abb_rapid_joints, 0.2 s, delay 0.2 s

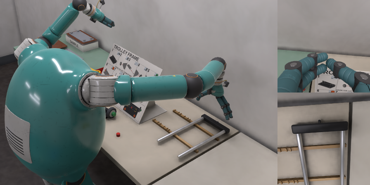R joints 79 52 -72 55 89 -82 118, 591 -344 886, 1 -1 -100, -16 -99 1, 126, tips 0 -99 128, 12 98 131, -12 98 131. L joints 50 57 -1 114 52 -94 118, 558 319 1152, 77 -9 -63, -11 -99 1, 0, tips 0 13 144, 12 -1 145, -12 -1 145. Torso joints 484. Base. Camera -651 -1060 1823, 61 60 -52, 69 -72 -1
T_ROB_R: MoveAbsJ [79.1,52.2,-71.7,54.6,89.0,-81.8,117.7], vmax, fine, tool0;
T_ROB_R: g_MoveTo 126.1;
T_ROB_R: Set_thumb [0.0,-98.8,128.4];
T_ROB_R: Set_index [11.5,98.1,131.3];
T_ROB_R: Set_middle [-11.5,98.3,131.2];
T_ROB_L: MoveAbsJ [50.2,56.6,-0.7,113.7,52.4,-93.8,118.0], vmax, fine, tool0;
T_ROB_L: g_MoveTo 0.0;
T_ROB_L: Set_thumb [0.0,12.7,143.9];
T_ROB_L: Set_index [11.5,-0.9,145.3];
T_ROB_L: Set_middle [-11.5,-0.9,145.3];
Set_torso [484.5];
Set_base [0.0,0.0,0.0];

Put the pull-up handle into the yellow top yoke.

T_ROB_R: MoveAbsJ [76.7,49.8,-71.8,52.7,87.6,-79.1,117.4], vmax, fine, tool0;
T_ROB_R: Set_thumb [0.0,-98.9,128.3];
T_ROB_R: Set_index [11.5,98.6,131.3];
T_ROB_R: Set_middle [-11.5,99.1,130.7];
T_ROB_L: Set_thumb [0.0,1.2,138.4];
T_ROB_L: Set_index [11.5,8.4,140.7];
T_ROB_L: Set_middle [-11.5,8.4,140.7];
